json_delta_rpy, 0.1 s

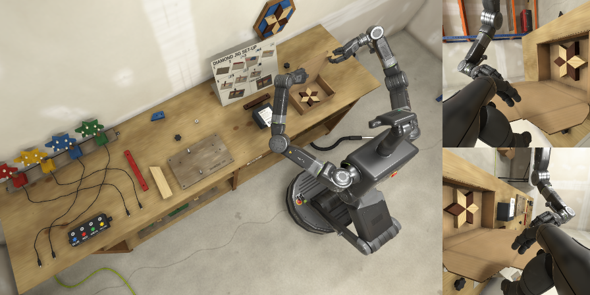R 634 -235 245, 66 40 -64, -51 86 1, 52, tips 15 13 124, 23 80 125, 6 80 125, -10 41 66, -21 39 59. L 639 33 246, 64 -43 -64, 56 83 0, 52, tips 15 -14 124, 24 -80 125, 6 -80 125, -10 -40 67, -21 -39 60. Base. Camera 90 831 1409, 33 -18 -93, -53 -85 -3

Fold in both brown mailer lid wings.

{"right": {"position": {"x": 4.8, "y": 3.1, "z": -5.5}, "rotation": {"roll": 0.0, "pitch": -0.2, "yaw": 1.0}}, "left": {"position": {"x": 4.9, "y": -3.8, "z": -6.0}, "rotation": {"roll": 0.0, "pitch": 0.0, "yaw": -1.0}, "grip": 0.55}}
